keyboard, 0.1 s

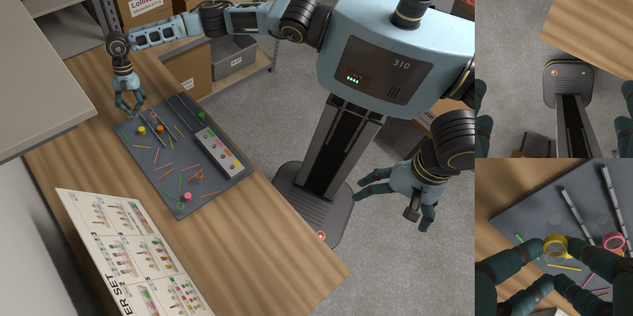R -321 878 732, 4 94 -34, 99 0 13, 16, tips 19 -15 131, 19 18 131, -19 6 130, -19 -6 130. L 332 594 271, 0 100 0, -88 0 48, 112, tips 19 66 131, 19 -66 131, -19 -66 131, -19 66 131. Base. Camera 965, 3 85 53, 100 -4 0

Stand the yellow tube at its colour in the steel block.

R> d21 r11 s12 q1 x15
